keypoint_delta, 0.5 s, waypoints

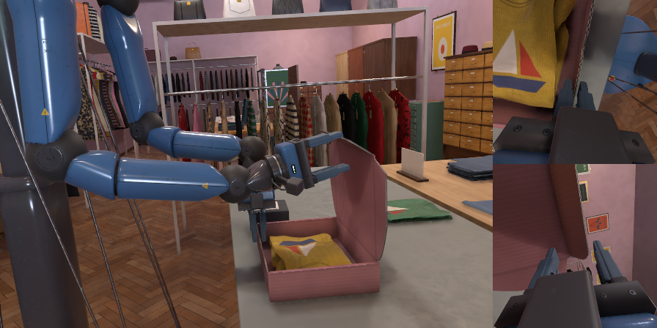R 179 134 756, 96 -18 21, -18 -98 -1, 58. L 8 370 918, 2 99 -17, -100 1 -6, 12. Base. Camera 430, -1 19 98, 100 7 0

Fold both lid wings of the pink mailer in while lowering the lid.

R479471499486546499521559502 L500500501493499498507499499 B500500500
